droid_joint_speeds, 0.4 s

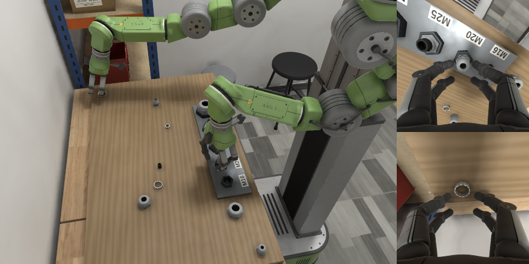R joints 9 43 20 28 156 88 59, 736 -294 49, 29 -2 -96, 7 100 0, 42, tips 18 -28 146, 18 29 146, -18 29 146, -18 -28 146. L joints -11 -52 84 76 53 -138 -1, 364 143 68, 0 0 -100, -44 90 0, 34, tips 19 25 146, 18 -25 147, -18 -24 146, -18 24 146. Torso joints 773. Base. Camera 547 740 832, -14 -68 -72, -98 19 1

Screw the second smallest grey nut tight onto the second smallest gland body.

[0.00, 0.00, 0.00, 0.00, 0.00, 0.01, 0.00, 0.67, 0.000, 0.000, 0.000, 0.000, 0.000, 0.000, 0.000, 0.000, 0.000, 0.000, 0.000, 0.000, 0.06, -0.15, -0.02, 0.17, -0.01, 0.01, 2.16, 0.74, 0.000, 0.000, 0.000, 0.000, 0.000, 0.000, 0.000, 0.000, 0.000, 0.000, 0.000, 0.000, -0.002, 0.000, 0.000, 0.000]
